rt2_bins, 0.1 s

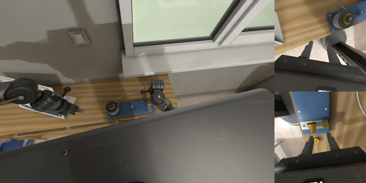R 375 -203 90, -4 1 -100, 100 4 -4, 42. L 371 289 230, 5 -20 -98, -62 -78 12, 46. Base. Camera 112 -15 848, 43 -11 -90, -24 -97 0

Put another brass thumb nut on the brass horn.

0 123 119 124 128 126 138 157 128 128 128 128 128 128 149 128 128 128
